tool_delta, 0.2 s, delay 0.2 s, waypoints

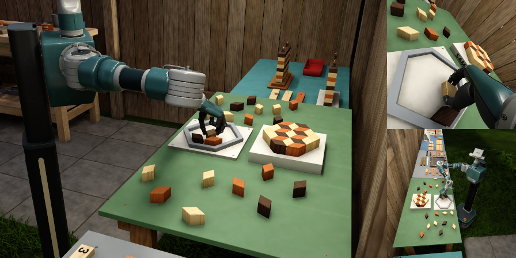R 74 597 1300, -1 100 2, 99 0 16, 30, tips 15 23 124, 24 69 125, 6 68 125, -10 42 56, -22 42 51. Base. Camera 650, 1 41 91, 100 -1 0

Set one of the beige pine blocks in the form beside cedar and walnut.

R499499507500500500485t501503500i500499500m500499500r501499500l501499501 B500500500
